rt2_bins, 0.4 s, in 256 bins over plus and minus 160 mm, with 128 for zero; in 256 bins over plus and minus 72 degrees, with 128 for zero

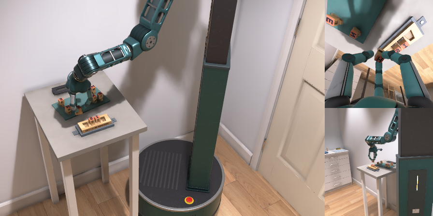R 427 293 897, 6 8 -99, -76 65 1, 21, tips 0 -23 153, 15 8 152, -15 9 152. Base. Camera -36 1552 2005, 7 -76 -64, -99 -13 4

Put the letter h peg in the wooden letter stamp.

0 115 139 127 121 130 191 243 128 128 128 128 128 128 128 128 128 128 128 128
